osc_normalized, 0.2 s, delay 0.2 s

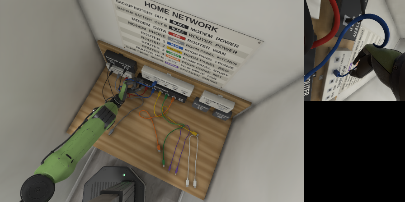R -250 -682 1027, -98 -15 11, 18 -70 69, 11, tips 15 28 124, 15 65 125, 6 43 74, -10 40 67. Base. Camera -319 -244 2063, 1 -31 -95, -100 -2 -1

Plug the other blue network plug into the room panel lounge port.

[0.050, 0.066, -0.109, 0.074, -0.062, 0.025, 0.75, 0.000, 0.000, 0.000, 0.000, 0.000, 0.000, 0.000, 0.000, 0.000, 0.000, 0.000, 0.000, 0.001, 0.000, 0.001]
